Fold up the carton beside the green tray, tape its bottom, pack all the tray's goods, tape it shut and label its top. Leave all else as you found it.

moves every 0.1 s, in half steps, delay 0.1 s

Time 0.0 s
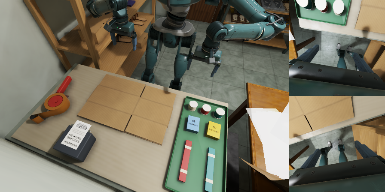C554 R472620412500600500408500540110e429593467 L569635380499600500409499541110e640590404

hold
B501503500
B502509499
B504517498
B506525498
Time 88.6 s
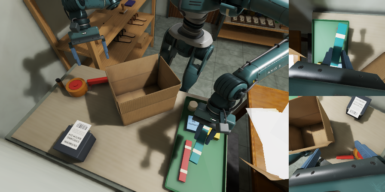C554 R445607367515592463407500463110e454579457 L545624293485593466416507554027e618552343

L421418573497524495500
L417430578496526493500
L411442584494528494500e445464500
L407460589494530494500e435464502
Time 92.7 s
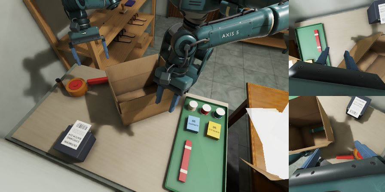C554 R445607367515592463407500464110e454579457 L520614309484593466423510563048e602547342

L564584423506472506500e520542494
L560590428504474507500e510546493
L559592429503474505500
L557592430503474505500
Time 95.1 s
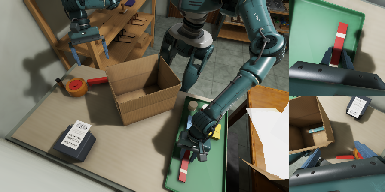C554 R445607367515592463407500464110e454579457 L542666282489594468406500533032e596575342

hold
L500500500500500500496
hold
L500500500500500500496
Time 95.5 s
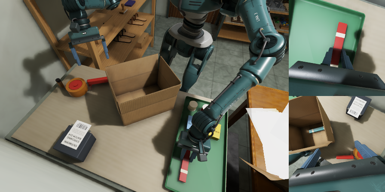C554 R445607367515592463407500464110e454579457 L542666282489594468406500533027e596575342

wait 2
L496446505
L488392515500502500500
L472370535500510500500e541420493
L458384556502520499500e528432499
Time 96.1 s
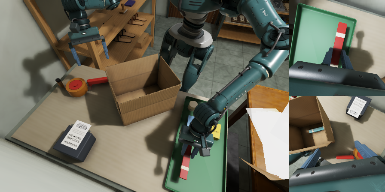C554 R445607367515592463407500464110e454579457 L539648286487594468407500537027e603564341

L448394567502524499500e520440501
L444398572500524500500e514450503
L444398575500524500500e505454504
L442398576502526499500e494450506
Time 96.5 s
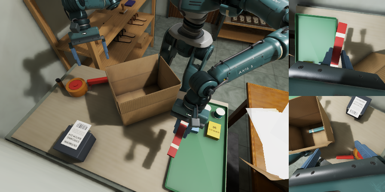C554 R445607367515592463407500463110e454579457 L528627300482594470415500552027e606553341

L435406580503526501500
L431420588501526502500
L426436596500530500500
L421450603500536500500e452470507
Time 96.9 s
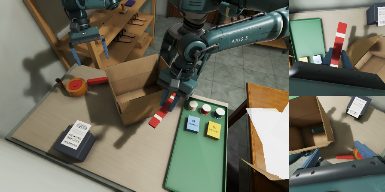C554 R445607367515592463407500464110e454579457 L514609318477594475427500568027e601545343

L418468608500538500500e442474509
L418482608500538500500e436484511
L416492609500538500500e432492513
L418504605500536500500e427498516
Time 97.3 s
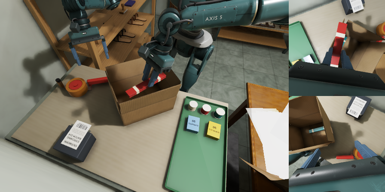C554 R445607367515592463407500464110e454579457 L497604342471594482449501586027e587541345

L436542585501528502500e432516513
L456584557501520502500e445538507
L480616527e462554501
L494630509500504500500e473564499
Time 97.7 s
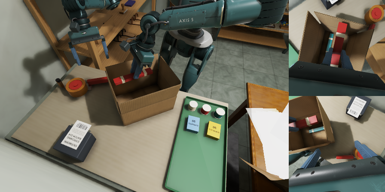C554 R445607367515592463407500464110e454579457 L486620355468594487462500593027e575547347

L502636499e478568500
L501638497e474572505
Re500500500 L501636497e475574509
L502630499e475576514
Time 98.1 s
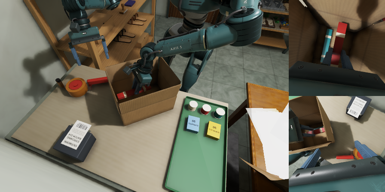C554 R445607367515592463407500464110e454579457 L486649355468594487463500593027e570562348

L503604498e484562513
L502570499500498500510e490544511
L500534500500500500508e493520507
L500510500e497504502
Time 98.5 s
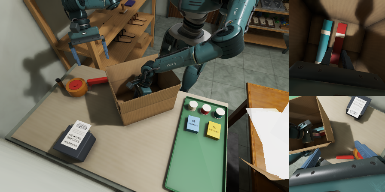C554 R445606367515592463407500464110e454579457 L486665355468594488463500593035e567572350

hold
hold
hold
hold
L500444500
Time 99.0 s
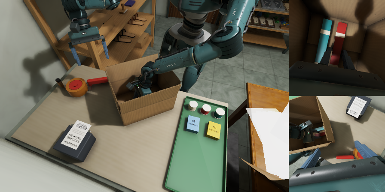C554 R445607367515592463407500464110e454579457 L487665355468594488463500593035e567572350

L500388500
Re500500500 L497358499e527416483
L501362502e522416490
L498362501
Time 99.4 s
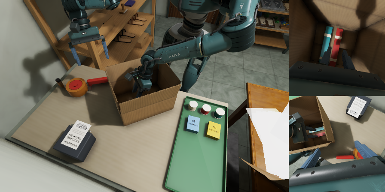C554 R445607367515592463407500463110e454579457 L487643355468594487463500593035e572557347

L500364500
L508364497500498500500
L521374491500496500540e536438500
L559416474503486498500e564454492
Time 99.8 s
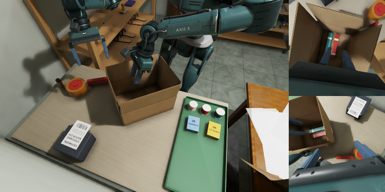C554 R445607367515592463407500463110e454579457 L488614355468594487462500593036e579543347

L599462455505474497500e595476484
L625494443505468497500e611494483
L629504442504466495500e612504489
L628508443504468495500e612512497
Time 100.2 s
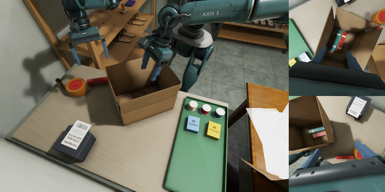C554 R445607367515592463407500463110e454579457 L509606345473595484446499584073e601540344

L628508443504468495500e613516505
L629508442504468495500e613522513
L628510443504468495500e606526520
L624522446506466494500
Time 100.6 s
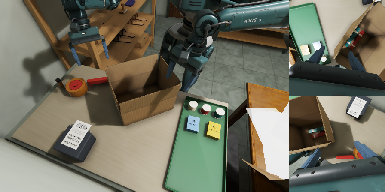C554 R445606367515592463407500463110e454579457 L536607333480596481428498569075e625545346

L621538448506466494500
L609562451504472495500
L594586458502478496500
L581604464502482496500
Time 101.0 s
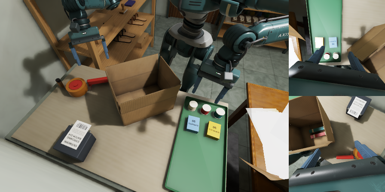C554 R445607367515592463407500463110e454579457 L560617322487597481414499552075e641554352

L575610468501482497500
L573614469501482497500
L567606471501484497500
L540566481
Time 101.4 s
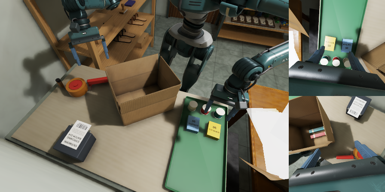C554 R445607367515592463407500464110e454579457 L576640315491598481408500540075e645560354

L516522495500496500500
L500500500
L498498501500500500500
L499508498
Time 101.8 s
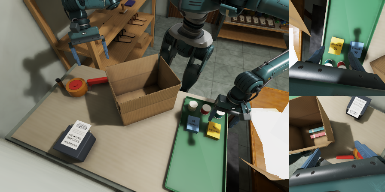C554 R445607367515592463407500464110e454579457 L579646314492598480407500537075e645561354

L501550494
L502592492500502500500
L502596492e464530481
L501574494500502500496e472534487
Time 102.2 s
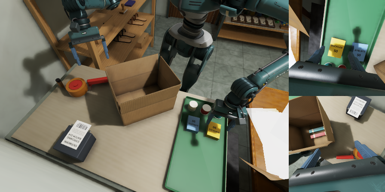C554 R445607367515592463407500464110e454579457 L579659313492598481407500538075e639564351

L502538499
hold
L500500500500500500496
hold
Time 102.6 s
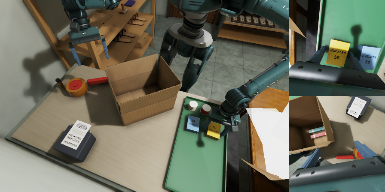C554 R445607367515592463407500464110e454579457 L579666312492598481408500538068e638567350

L500500500500500500496
hold
L500498500500500500496
hold
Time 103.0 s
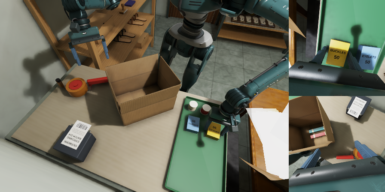C554 R445607367515592463407500464110e454579457 L579666312492598481408500538060e638567350

L500500500500500500496
hold
L500500500500500500496
hold
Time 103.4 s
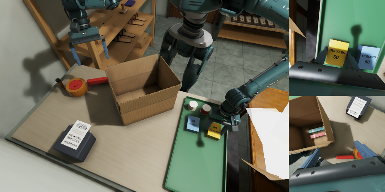C554 R445607367515592463407500464110e454579457 L579666312492598481408500538055e638567350

L500500500500500500496
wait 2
L494446502
L484394505500502500500
L461372513500508500500
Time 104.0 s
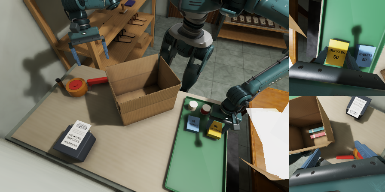C554 R445607367515592463407500464110e454579457 L578655313492598481408500539054e642564352

L438382521499514498500
Re500500500 L423388524499518498500e477474486
L419392526499518498500e466470481
L419394526499518498500e457472478
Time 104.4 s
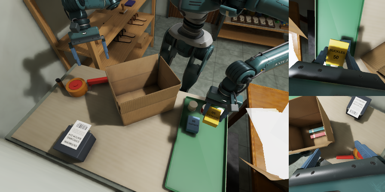C554 R445607367515592463407500464110e454579457 L564631317491598481413501549054e639559350

L418396527499518498500e450466478
L410406530499520498500
L399418532497520499500
L388436537497524499500
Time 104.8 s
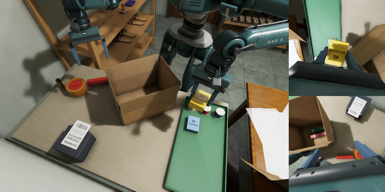C554 R445607367515592463407500464110e454579457 L545611324489598481421503561054e625552345

L380456539499528498500
L376476540498530497500e384474487
L371488540496530498500e382480495
L372494542497530499500e379488504
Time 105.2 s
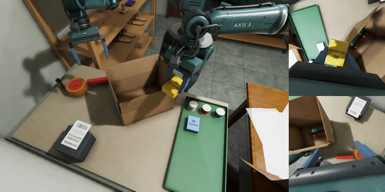C554 R445607367515592463407500464110e454579457 L519605333488598482436506576054e601546342

L372496542497530499500e383494514
L372496542497530499500e379500523
L374502541497528499500e383504533
L386526538497526499500
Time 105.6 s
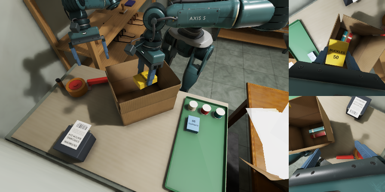C554 R445607367515592463407500464110e454579457 L492604342485598484454508588054e575546347

L407560529497522499500
L447596513
L482622502e474560507
L501634497e489562502
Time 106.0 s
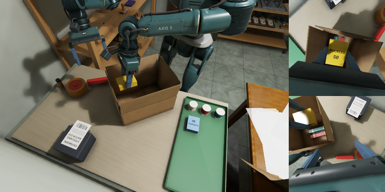C554 R445607367515592463407500464110e454579457 L479623346484598484463509592054e562556352

L503636498e490566507
L503636498
L503630498
L503602498
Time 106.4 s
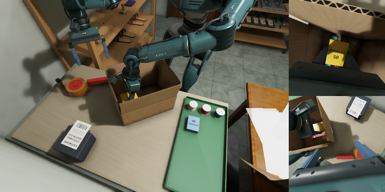C554 R445607367515592463407500464110e454579457 L479651346484598485462508592054e559571355

L502568499498502501510
L501534497498502501508
L500512500500500500500
L500500500
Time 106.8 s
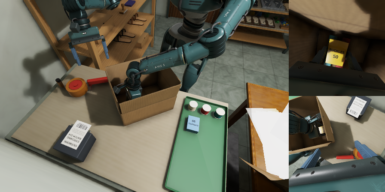C554 R445607367515592463407500464110e454579457 L479661346483597484463509592062e558577357

hold
hold
hold
L500444500e503462486
L500390500e513432475
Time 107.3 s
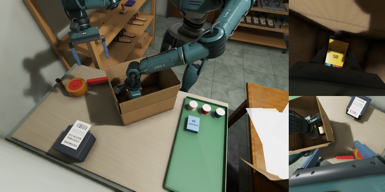C554 R445607367515592463407500464110e454579457 L479657346484597484463508592062e558575356

L500362500e520422475
L501364502e517428482
L498364501e513424491
L503368501502498499513
